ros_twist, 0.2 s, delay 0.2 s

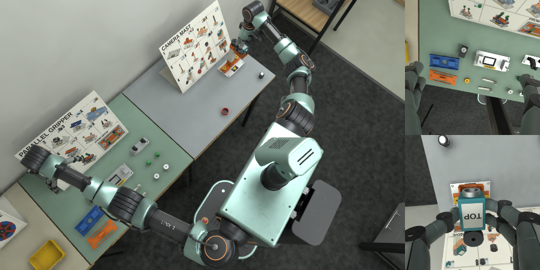R 441 -640 227, 1 3 -100, 20 98 3, 28, tips 0 -23 144, 12 22 146, -12 22 146. L 695 318 306, 0 0 -100, 0 -100 0, 126, tips 0 75 145, 12 -74 147, -12 -74 147. Base. Camera 156 247 1434, 16 -30 -94, -84 -54 3

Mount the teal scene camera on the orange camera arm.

right_twist: {linear: {x: 0.001, y: -0.001, z: -0.025}, angular: {x: 0.00, y: 0.01, z: -0.02}}
right_gripper: {position: 0.013}
right_thumb: {thumb_x: 0.000, thumb_y: 0.000, thumb_z: 0.000}
right_index: {index_x: 0.000, index_y: 0.000, index_z: 0.000}
right_middle: {middle_x: 0.000, middle_y: 0.000, middle_z: 0.000}
left_twist: {linear: {x: 0.000, y: 0.000, z: 0.000}, angular: {x: 0.00, y: 0.00, z: 0.00}}
left_gripper: {position: 0.126}
left_thumb: {thumb_x: 0.000, thumb_y: 0.000, thumb_z: 0.000}
left_index: {index_x: 0.000, index_y: 0.000, index_z: 0.000}
left_middle: {middle_x: 0.000, middle_y: 0.000, middle_z: 0.000}
cmd_vel: {linear: {x: 0.000, y: 0.000}, angular: {z: 0.00}}
